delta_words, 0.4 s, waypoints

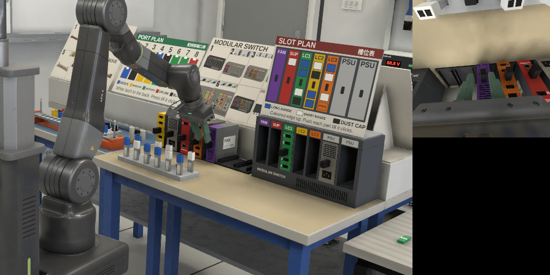R 21 477 1936, 30 90 32, -74 0 68, 28. Base. Camera 574, 2 24 97, 100 -7 0

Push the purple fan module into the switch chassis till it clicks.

R right 20 down 64 away 29 tipaway 0 B500500500
